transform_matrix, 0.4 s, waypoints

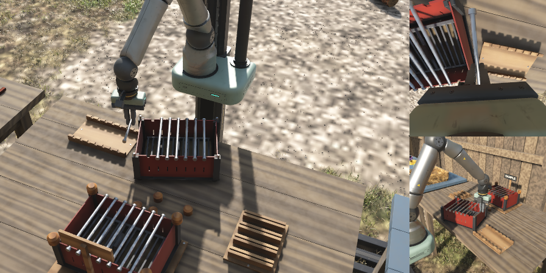R 507 -70 159, 1 -1 -100, 29 -96 1, 8. Base. Camera 1508 587 1189, -69 -26 -68, -38 93 3
matrix: 0.957 0.291 0.007 0.507 0.291 -0.957 -0.005 -0.070 0.005 0.007 -1.000 0.159; gripper: 0.008
base: 0.000 0.000 0.000

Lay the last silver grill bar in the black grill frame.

matrix: 0.924 0.383 0.007 0.517 0.383 -0.924 -0.002 0.006 0.006 0.004 -1.000 0.160; gripper: 0.000
